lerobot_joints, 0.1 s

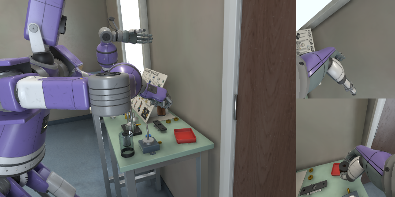R joints 116 25 -93 118 40 -76 130, 508 81 192, 16 55 -82, 96 -28 0, 29, tips 15 25 124, 24 69 125, 6 69 125, -10 41 59. L joints 68 48 22 132 35 -98 123, 483 400 498, 94 -33 3, -32 -90 28, 96, tips 15 12 123, 21 -106 124, 4 -106 125, -13 -107 122. Torso joints 420. Base. Camera 442 -757 473, 1 96 -28, 100 -4 -8
{"right_j1.pos": 116.1, "right_j2.pos": 24.7, "right_j3.pos": -92.8, "right_j4.pos": 118.4, "right_j5.pos": 39.7, "right_j6.pos": -75.6, "right_j7.pos": 129.6, "right_grip.pos": 30, "right_thumb_x.pos": 15.1, "right_thumb_y.pos": 25.0, "right_thumb_z.pos": 123.9, "right_index_x.pos": 23.5, "right_index_y.pos": 69.3, "right_index_z.pos": 124.9, "right_middle_x.pos": 5.9, "right_middle_y.pos": 69.2, "right_middle_z.pos": 125.1, "right_ring_x.pos": -9.8, "right_ring_y.pos": 40.7, "right_ring_z.pos": 58.6, "left_j1.pos": 67.6, "left_j2.pos": 48.1, "left_j3.pos": 22.5, "left_j4.pos": 131.8, "left_j5.pos": 34.7, "left_j6.pos": -97.6, "left_j7.pos": 123.1, "left_grip.pos": 100, "left_thumb_x.pos": 15.0, "left_thumb_y.pos": 12.0, "left_thumb_z.pos": 123.1, "left_index_x.pos": 21.1, "left_index_y.pos": -105.6, "left_index_z.pos": 124.2, "left_middle_x.pos": 4.0, "left_middle_y.pos": -106.2, "left_middle_z.pos": 125.3, "left_ring_x.pos": -12.6, "left_ring_y.pos": -106.9, "left_ring_z.pos": 121.5, "t1.pos": 420.4, "forward.pos": 0.0, "left.pos": 0.0, "turn_left.pos": 0.0}

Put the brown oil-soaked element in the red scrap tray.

{"right_j1.pos": 115.4, "right_j2.pos": 19.9, "right_j3.pos": -93.0, "right_j4.pos": 103.8, "right_j5.pos": 41.5, "right_j6.pos": -67.3, "right_j7.pos": 122.4, "right_grip.pos": 15, "right_thumb_x.pos": 16.2, "right_thumb_y.pos": 40.8, "right_thumb_z.pos": 120.0, "right_index_x.pos": 22.5, "right_index_y.pos": 60.8, "right_index_z.pos": 123.0, "right_middle_x.pos": 5.8, "right_middle_y.pos": 61.3, "right_middle_z.pos": 122.7, "right_ring_x.pos": -9.8, "right_ring_y.pos": 41.4, "right_ring_z.pos": 57.3, "left_j1.pos": 67.4, "left_j2.pos": 48.0, "left_j3.pos": 22.6, "left_j4.pos": 131.9, "left_j5.pos": 34.6, "left_j6.pos": -97.6, "left_j7.pos": 123.0, "left_grip.pos": 100, "left_thumb_x.pos": 15.0, "left_thumb_y.pos": 12.0, "left_thumb_z.pos": 123.1, "left_index_x.pos": 21.1, "left_index_y.pos": -105.6, "left_index_z.pos": 124.2, "left_middle_x.pos": 4.0, "left_middle_y.pos": -106.2, "left_middle_z.pos": 125.3, "left_ring_x.pos": -12.6, "left_ring_y.pos": -106.9, "left_ring_z.pos": 121.5, "t1.pos": 421.1, "forward.pos": -0.1, "left.pos": -0.2, "turn_left.pos": 0.0}
